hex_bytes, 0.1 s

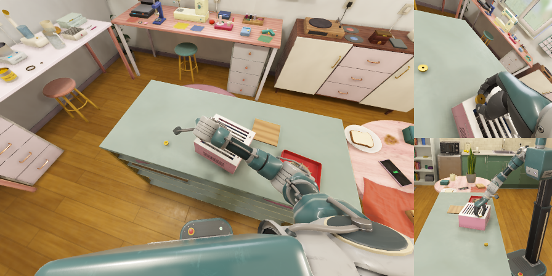R -31 607 398, -2 100 1, -8 -1 100, 18, tips 13 28 124, 23 61 125, 6 61 124, -10 43 56, -22 42 51. Base. Head -5 58. Camera 739, 0 85 53, 100 0 0

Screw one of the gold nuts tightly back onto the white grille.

7FB7FF801800800800F88800800800800800800800800800800800800800800800800800800800800
